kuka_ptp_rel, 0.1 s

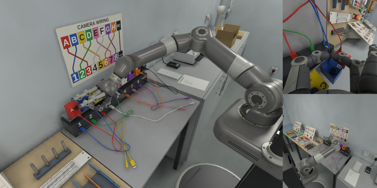R joints 14 70 71 87 -41 36 -66, 620 487 996, 1 76 -65, -14 64 75, 0, tips 0 -13 158, 30 120 161, 0 8 160, -30 116 164. Torso joints 773. Base. Camera 2 725 1558, 59 -54 -60, -67 -75 1

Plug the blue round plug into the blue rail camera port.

PTP_REL {A1 -0.15, A2 0.19, A3 0.01, A4 -0.51, A5 -0.02, A6 0.34, A7 -0.33}
SET_middle({middle_x 0.0, middle_y -1.2, middle_z -0.3})
